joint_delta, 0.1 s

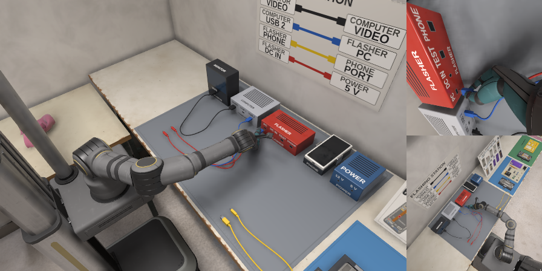R joints 74 75 74 80 142 -40 -50, 621 -176 34, 84 54 -11, -8 -7 -99, 0, tips 15 30 105, 14 47 105, 5 38 53. Torso joints 491. Base. Camera 73 -718 796, 35 62 -70, 81 -57 -11

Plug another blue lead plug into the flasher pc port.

R490503502481497487486500t500509497i501491497m500500500 B500500500
